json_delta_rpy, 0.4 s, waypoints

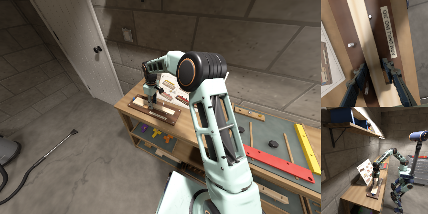R 435 453 44, 0 -1 -100, -100 1 0, 46. Base. Camera -10 170 607, 59 30 -75, 45 -89 0

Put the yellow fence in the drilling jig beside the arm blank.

{"arm": {"position": {"x": -9.6, "y": -27.2, "z": 44.8}, "rotation": {"roll": -0.1, "pitch": 0.2, "yaw": -2.9}}, "base": {"forward": 0.0, "left": -0.1, "turn_left": 0.0}}
